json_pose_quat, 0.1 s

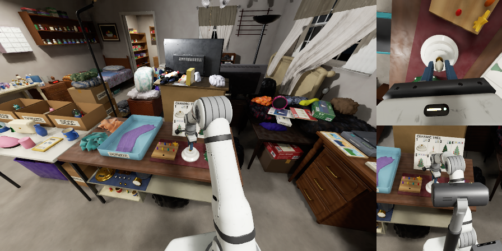R 641 32 93, -1 0 -100, 99 16 -1, 28. Camera 11 137 715, 81 -12 -57, -14 -99 0
{"arm": {"position": [0.641, 0.032, 0.093], "rotation": [0.003, -0.646, -0.763, 0.005], "gripper": 0.028}}

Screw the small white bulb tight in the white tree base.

{"arm": {"position": [0.640, 0.032, 0.094], "rotation": [0.004, -0.647, -0.763, 0.005], "gripper": 0.018}}
